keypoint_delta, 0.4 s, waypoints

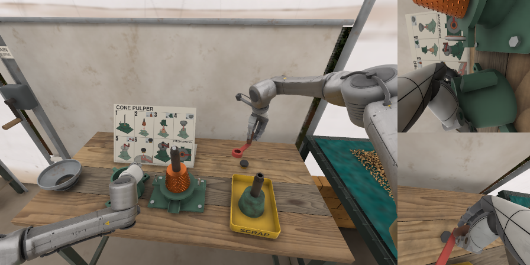R 240 495 658, -24 93 -27, 61 36 71, 19, tips 16 33 134, 25 68 136, 6 68 135, -11 63 132. L -307 601 493, -68 64 35, -45 1 -90, 100, tips 9 7 133, 24 -110 135, 6 -108 135, -12 -106 132. Base. Head -9 36. Camera 1537, 0 58 81, 100 0 0

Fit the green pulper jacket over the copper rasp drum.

R500499500509505510491494489t499516495i499491497m500496499r500500500 L500488501506499511492502484t499463500i499531502m501518500r501506501 B500500500
